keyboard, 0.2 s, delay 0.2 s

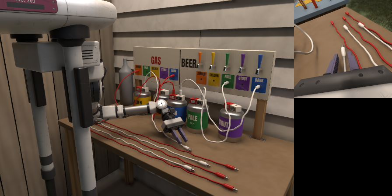R 170 503 1018, 43 56 -70, -85 -1 -53, 28. Base. Camera 539, 0 27 96, 100 1 0

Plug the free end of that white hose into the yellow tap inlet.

> d3 f9 s6
